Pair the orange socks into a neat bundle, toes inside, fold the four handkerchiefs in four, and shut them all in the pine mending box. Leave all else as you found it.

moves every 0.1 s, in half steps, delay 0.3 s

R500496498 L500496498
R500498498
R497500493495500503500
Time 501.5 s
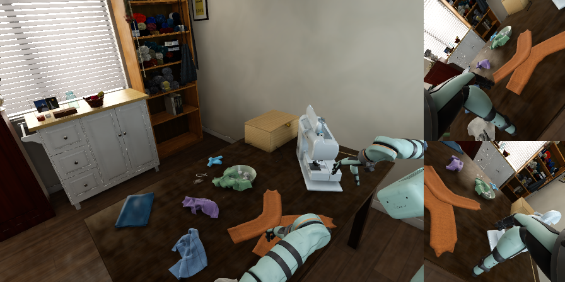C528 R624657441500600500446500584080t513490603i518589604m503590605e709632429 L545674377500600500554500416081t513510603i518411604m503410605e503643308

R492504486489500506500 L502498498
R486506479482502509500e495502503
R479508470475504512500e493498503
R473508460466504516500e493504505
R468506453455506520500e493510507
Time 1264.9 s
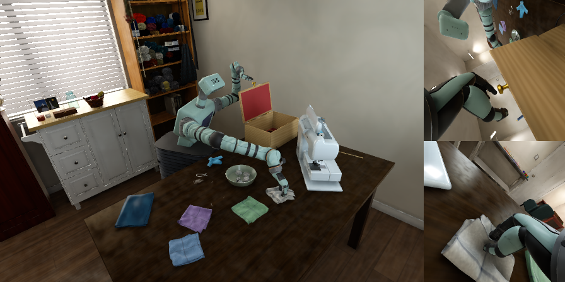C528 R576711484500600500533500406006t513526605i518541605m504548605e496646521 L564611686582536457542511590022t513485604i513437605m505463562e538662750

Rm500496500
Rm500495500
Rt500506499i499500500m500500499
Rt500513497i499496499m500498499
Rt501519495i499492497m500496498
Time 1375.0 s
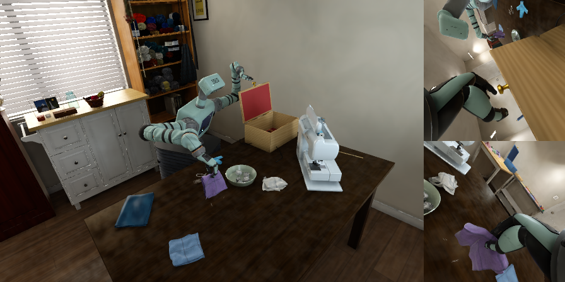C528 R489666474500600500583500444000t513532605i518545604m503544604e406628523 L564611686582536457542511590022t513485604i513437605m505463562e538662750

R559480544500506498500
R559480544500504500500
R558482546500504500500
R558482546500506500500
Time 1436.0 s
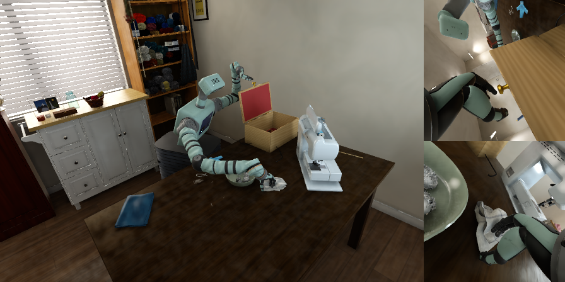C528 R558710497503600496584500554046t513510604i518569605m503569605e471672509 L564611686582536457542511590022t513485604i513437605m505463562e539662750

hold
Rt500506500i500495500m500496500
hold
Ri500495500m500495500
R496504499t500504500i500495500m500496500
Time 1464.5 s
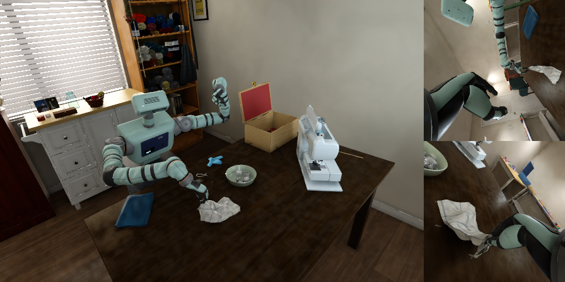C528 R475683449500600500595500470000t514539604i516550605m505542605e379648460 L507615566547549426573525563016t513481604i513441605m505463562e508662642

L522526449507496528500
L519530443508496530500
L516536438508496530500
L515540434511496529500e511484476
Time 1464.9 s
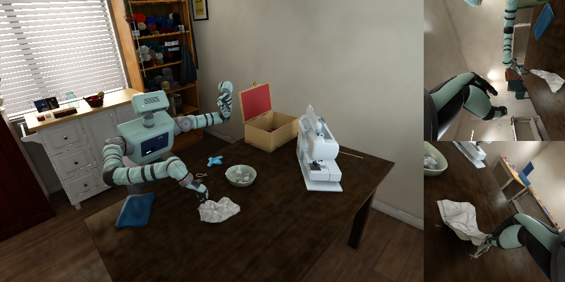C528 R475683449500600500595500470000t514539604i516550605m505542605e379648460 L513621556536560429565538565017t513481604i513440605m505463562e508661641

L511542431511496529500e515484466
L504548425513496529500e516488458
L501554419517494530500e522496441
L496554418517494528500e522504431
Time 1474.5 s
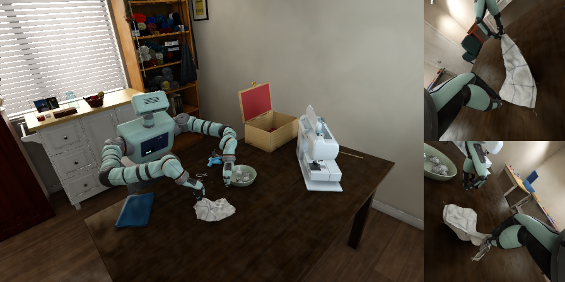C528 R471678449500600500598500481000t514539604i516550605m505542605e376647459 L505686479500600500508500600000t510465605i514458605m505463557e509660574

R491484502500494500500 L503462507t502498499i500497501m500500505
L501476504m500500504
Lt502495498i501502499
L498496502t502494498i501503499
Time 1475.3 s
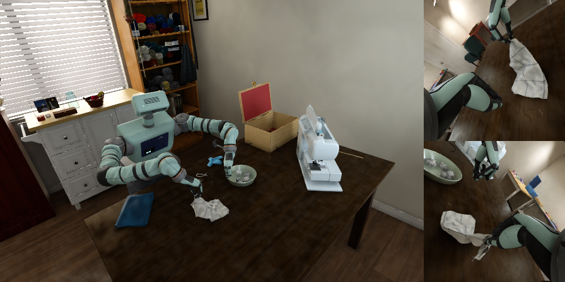C528 R469675449500600500599500487000t514539604i516550605m505542605e374646458 L507675481500600500508500600000t511466605i516459605m505463561e509653574

Li500499500
Lm500500501
R498496502
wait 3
Li500498500
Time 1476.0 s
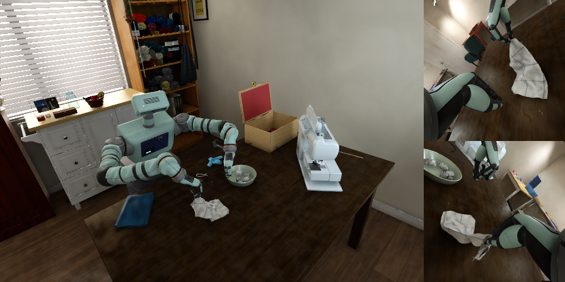C528 R469675449500600500599500487000t514539604i516550605m505542605e374646458 L507675481500600500508500600000t511467605i515459605m505464561e509653574

hold
hold
Lt501497499
hold
hold
hold
hold
Lt501496499
hold
hold
hold
hold
hold
hold
Lt501497499
Li500499500
hold
Lm500500499
hold
Li500498500
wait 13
Lt501502500i500490502m500500504
Lt501515502i500478504m499498518
Lt498533501i501462502m498481537
Lt501536499i503457497m498454539
Lt501532496i503470495m499455525
Lt502518496m500469508
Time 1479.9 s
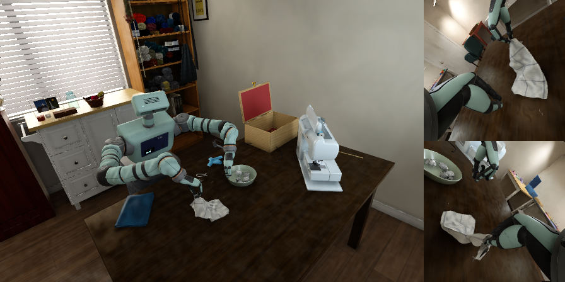C528 R469675449500600500599500487000t514539604i516550605m505542605e374646458 L507675481500600500508500600000t511471605i515452607m505464566e509653574

Lt501509498m500485500
Li500499500m500491500
hold
L498498502t501498501i500504502m500501500
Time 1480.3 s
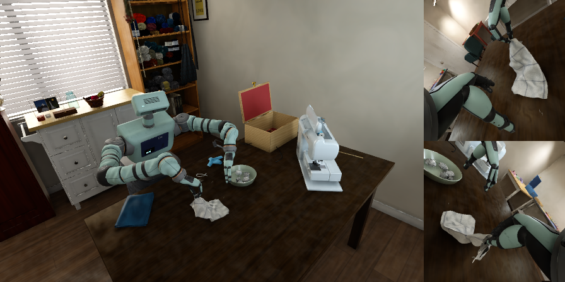C528 R469675449500600500599500487000t514539604i516550605m505542605e374646458 L507675481500600500508500600081t512509604i518411604m503419606e509653574

R498498502 L492504500500502500500t500493502i500511502m500509500
R498500502 L484514499t500487502i500512501m500511500
R498500502 L478520496500502500500t500487501i500512500m500511500
R498500502 L474524495i500510500m500512500
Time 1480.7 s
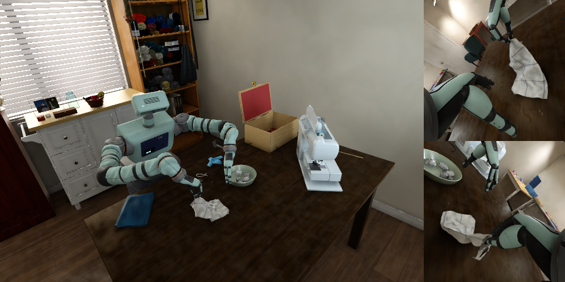C528 R469675449500600500599500487000t514539604i516550605m505542605e374646458 L507675481500600500508500600081t512512603i518411604m503412606e509653574

R498502502 L473528495500504500500t501493500i500511500m500512500
R497502504 L473530495i500512500m500512500
R499502504 L474532495500504500500t500498498i500506500m500505500
R500502502 L474534497500504502500t500493499i500505500m500505500
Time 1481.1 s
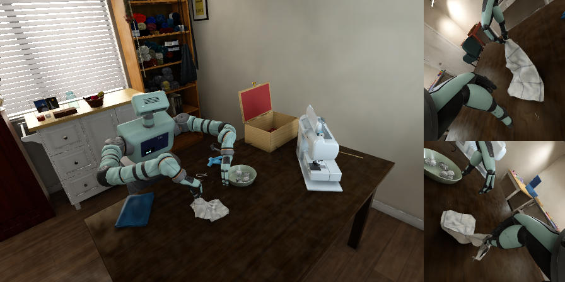C528 R469676449500600500599500487000t514539604i516550605m505542605e374646458 L503680480500600500509500600060t512498606i518426605m503425606e509656573

R498502502 L476536497500504500500t500490500
R498502502 L476538495500504500500t500499500i500503500
R498502502 L478540496t500495500i500505499m500503499
R498502502 L480538498500502500500t500497500i499500500m500501500
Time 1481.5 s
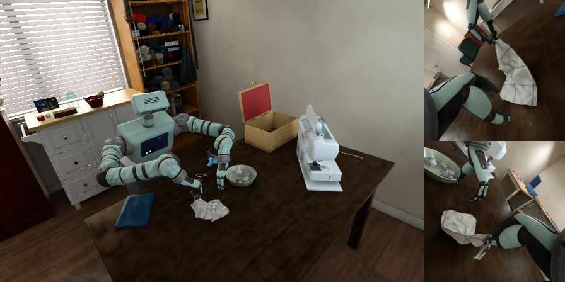C528 R469677449500600500599500487000t514539604i516550605m505542605e374647458 L497688478500600500512500599044t513493605i518436606m503436606e508660573

R498502502 L482538499t500495500i500499500
L484536497t500496500i500501500m500501500
R500500502 L486536499t500498500i500499500m500499500
R500500502 L488534500
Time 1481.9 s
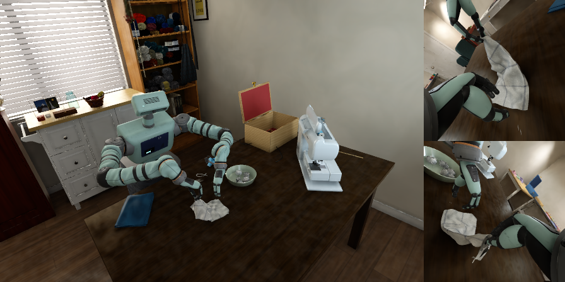C528 R469678449500600500599500487000t514539604i516550605m505542605e374648458 L493697477500600501515499599034t513486605i518441605m503439605e507665572

R497500504 L492530500m500499500
R497500504 L492526500
L493518503
hold
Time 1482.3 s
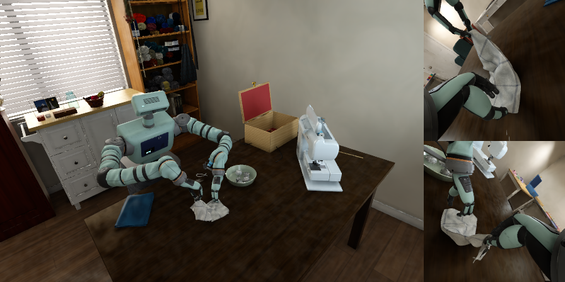C528 R469679449500600500599500487000t514539604i516550605m505542605e374648458 L490706476500600501515499599032t513483605i518439605m503438605e505670571

hold
hold
hold
hold
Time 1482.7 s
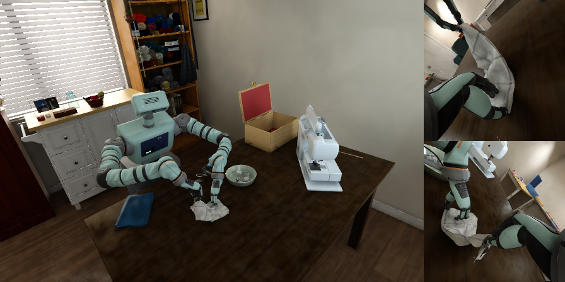C528 R469679449500600500599500487000t514539604i516550605m505542605e373649458 L489711476500600501515499599032t513483605i518439605m503438605e505673572

L502496500
hold
hold
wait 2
L498498502
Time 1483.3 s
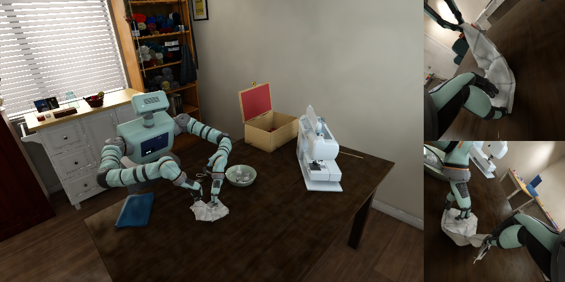C528 R469679449500600500599500487000t514539604i516550605m505542605e373648458 L489710476500600500515500599032t513483605i518439605m503438605e505673571

L498500502
L499500504
hold
L500500502
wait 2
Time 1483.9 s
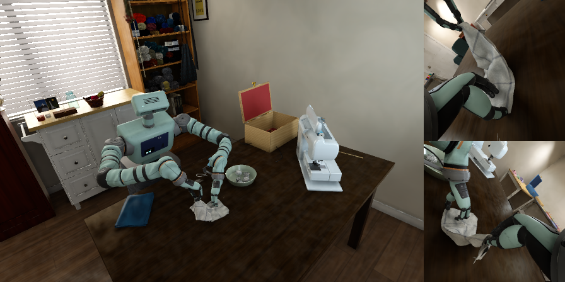C528 R469679449500600500599500487000t514539604i516550605m505542605e373648458 L489711476500600500515500599032t513483605i518439605m503438605e505673572

Lt500495500i500504500m500504500
Lt500494500i500505500m500505500
L500502502i500505500
Lt500495500i500505500m500505500
Lt500495500i500505500m500505500
Lt500495500i500505500m500505500
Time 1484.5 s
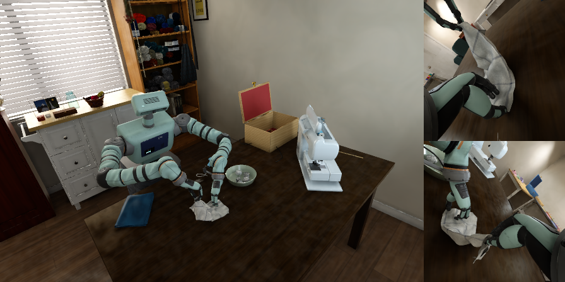C528 R469679449500600500599500487000t514539604i516550605m505542605e373649458 L489711476500600500515500599025t513479605i518442605m503442605e505673572

Lt500495500i500506500m500505500
Lt500494500i500506500m500505500
Lt500494500i500506500m500505500
L498500502t500494500i500506500m500505500
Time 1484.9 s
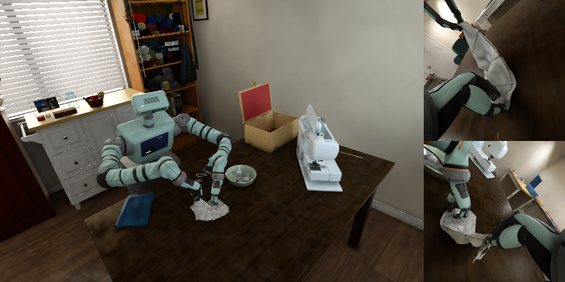C528 R469679449500600500599500487000t514539604i516550605m505542605e373649458 L489711476500600500515500599015t513475605i518447606m503447605e505673571

Lt500494500i500507500m500505500
L500502502t500493499i500507499m500505500
L499502504t500492499i500507498m500506500
Lt500496499i500507498m500506499
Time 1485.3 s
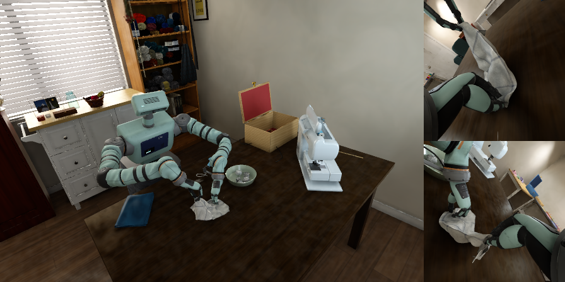C528 R469679449500600500599500487000t514539604i516550605m505542605e373649458 L489711476500600500515500599003t513469605i518453606m503453605e505673571

Lt500495498i500504499m500502499
L500502502t500488496i499507497m500503498
Lt501483494i498510496m501505497
Lt501480493i498512495m501506497
L500500502
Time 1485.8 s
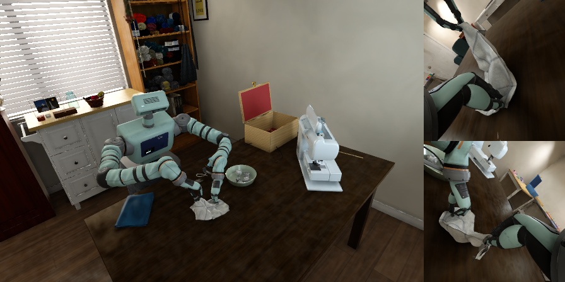C528 R469679449500600500599500487000t514539604i516550605m505542605e373649458 L489711476500600500515500599000t513469606i518457606m503457606e505673571

hold
hold
hold
L500502502
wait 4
L500500502
hold
L500502502
hold
hold
L500500502
hold
L500502502
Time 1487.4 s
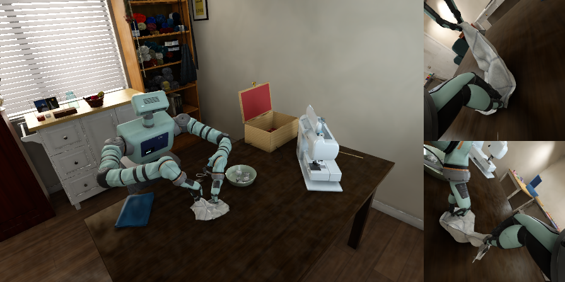C528 R469679449500600500599500487000t514539604i516550605m505542605e373649458 L489711476500600500515500599000t513468606i517456606m504457606e505673571

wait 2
L500490502
L500482502
L498474502
L497468504
L497468504
L498468502
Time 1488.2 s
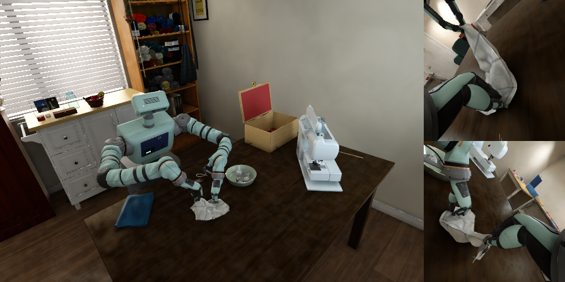C528 R469679449500600500599500487000t514539604i516550605m505542605e373649458 L489709476500600500515500599000t513468606i517456606m504457606e505672571

L498472502
L500476502498502500500
L500484502
hold
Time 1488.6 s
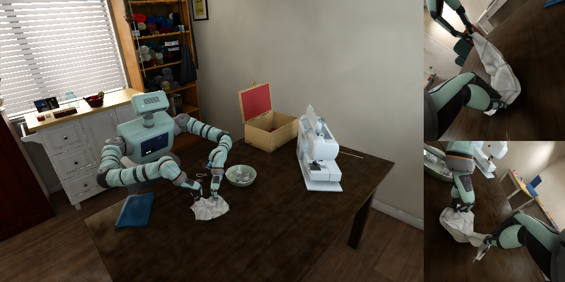C528 R469679449500600500599500487000t514539604i516550605m505542605e373648458 L489703476500600500515500599000t513468606i517456606m504457606e506669571

hold
hold
hold
hold
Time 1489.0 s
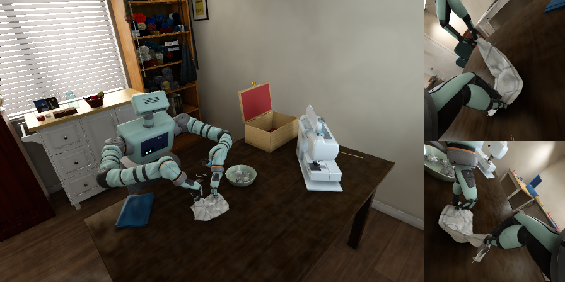C528 R469679449500600500599500487000t514539604i516550605m505542605e373648458 L489700476500600499516500599000t513468606i517456606m504457606e506668571

R500496502 L504484503500498500500
R501494504 L511470506
R501492504 L515464507500498500500
R501492504500498500500 L517460507
R503492507 L521458508500498500500
R503490507498498500500 L524458511
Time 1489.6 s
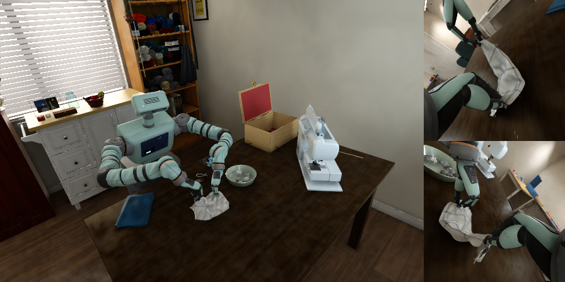C528 R469679449500600500599500487000t514539604i516550605m505542605e374648458 L491696477500600500514500599000t513468606i517456606m504457606e506666571

R503490505 L526458511500498500500
R503490507 L526458511500496500500
R503490507500498500500 L528460512500496500500
R505490507500496500500 L528462512500496500500
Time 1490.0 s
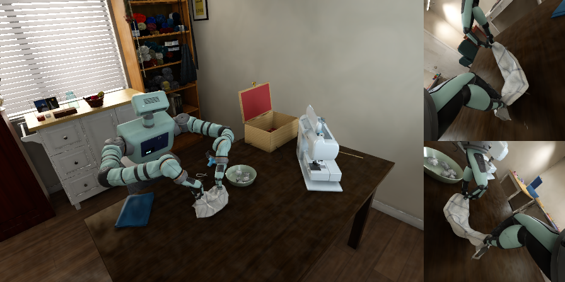C528 R470677450500600500599500488000t514539604i516550605m505542605e375648458 L496688478500600500513500599000t513468606i517456606m504457606e508661572

R505490507 L528466512
R505490507500498500500 L528468514500498500500
R503492507500496500500 L528472512500496500500
R503492507 L522478510
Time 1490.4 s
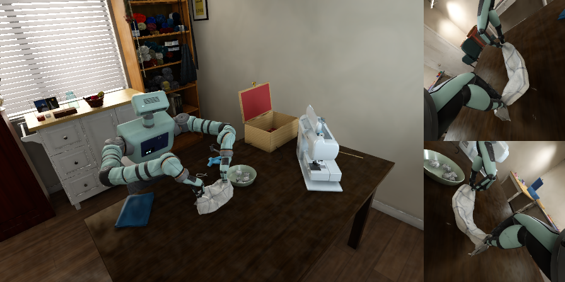C528 R471676451500600500599500490000t514539604i516550605m505542605e376647459 L503680481500600500510500599000t512468606i517456606m504457606e509657574

L513486507
hold
hold
hold
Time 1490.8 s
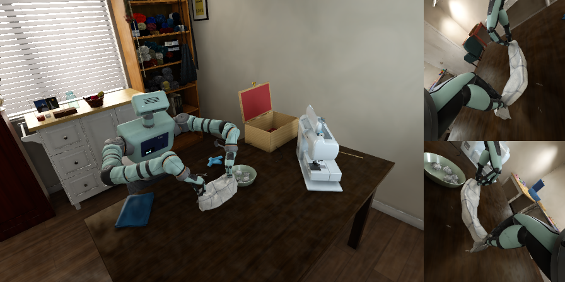C528 R473675452500600500600500492000t514539604i516550605m505542605e378647459 L509675483499600500509500600000t512468606i517456606m504457606e510654575

hold
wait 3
R498500500500502500500 L500500502500496500500
R498504498500506500500 L502504502500492500500
R498506498500508500500 L504506501500492500500
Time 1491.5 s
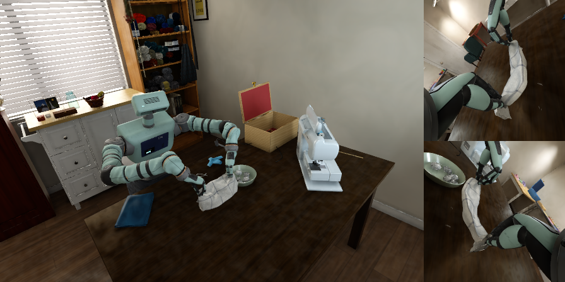C528 R473675452500600500600500492000t514539604i516550605m505542605e378646459 L509675482499600500509500600000t512468606i517456606m504457606e510653575

R498506498500510500500 L504508501500492500500
R497508495500510500500 L504508501500490498500
R497508495500510500500 L504508501500488498500
R499508496500510500500 L504508501500490500500
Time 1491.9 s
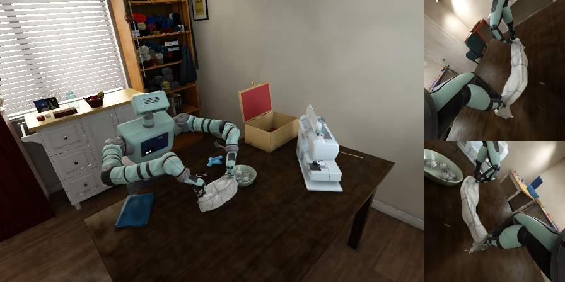C528 R473677451500600500599500487000t514539604i516550605m505542605e378647459 L510676482499600500503500600000t513468606i517456606m504457606e510654576

R499508496500510500500 L504508501500490500500
R499508496498508500500 L504508501500492500500
R498504498498508500500 L504506501498494500500
R498500500 L500500502498496500500
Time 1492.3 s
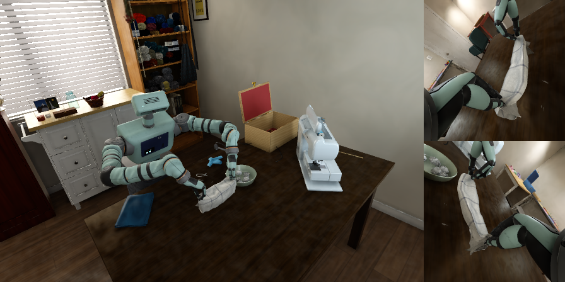C528 R473679449500600500598501479000t514539604i516550605m505542605e377647459 L511679482500600500495500600000t513466605i517456606m504458605e510655576

L498496502500498500500
L498496502
hold
hold
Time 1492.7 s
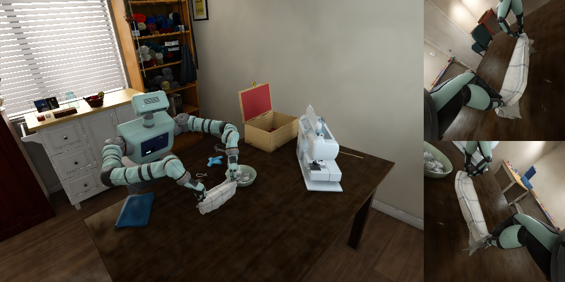C528 R473681449500600499597500475000t514539604i516550605m505542605e377648459 L512680482500600500491500600000t513466605i517456606m504458605e510655577

hold
hold
hold
hold
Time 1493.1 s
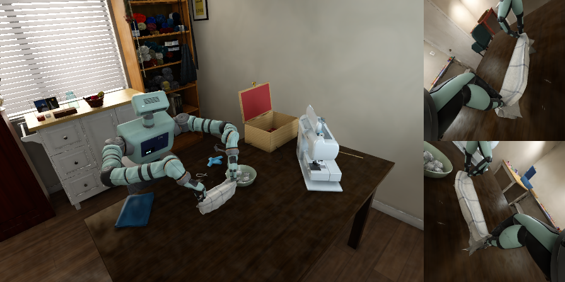C528 R473681449500600499597500475000t514539604i516550605m505542605e377648459 L512681482500600500491500600000t513466605i517456606m504458605e510655577

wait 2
R490504510500498500500 L490502510
R480510519 L480510519
R475510524500496500500 L475512524
R471510523500494500500 L475510526
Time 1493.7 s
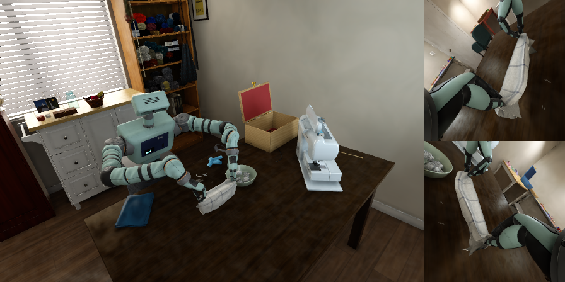C528 R472681449500600499597500475000t514539604i516550605m505542605e377648459 L512681482500600500491500600000t513466605i517456606m504458605e510655577

R470510527502492500500 L472510529
R468510530502492500500 L470510531500502500500
R467506532500492500500 L467506532500504500500
R467506534500490500500 L465506534502504500500
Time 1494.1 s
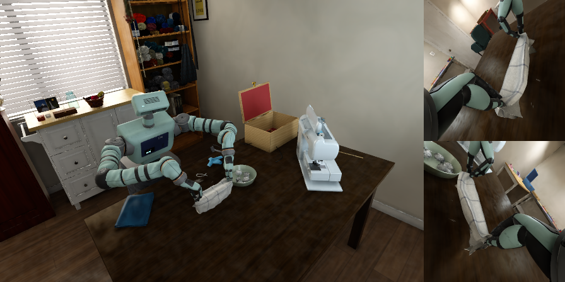C528 R467684454500600499598500479000t514539604i516550605m505542605e372649457 L507684487500600499491501600000t513466605i517456606m504458605e512657582

R467506534502490500500 L467506532502504500500
R467506532502490500500 L468508530
R470510529502492500500 L470508529500502502500
R473512525500492502500 L472510527500504502500
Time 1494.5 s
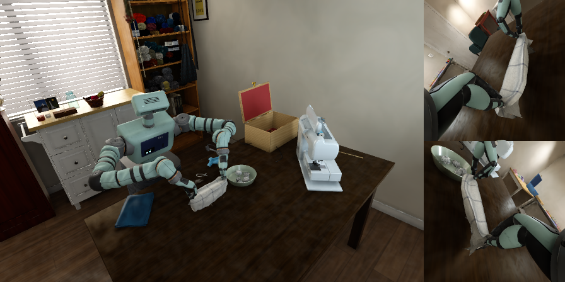C528 R460686461500600499599500485000t514539604i516550605m505542605e365650456 L499686494500600500493501600000t513466605i517456606m504458605e514658588

R477512524500492502500 L477512524
R480510521502494500500 L480510521502502500500
R488506512 L489506512
hold
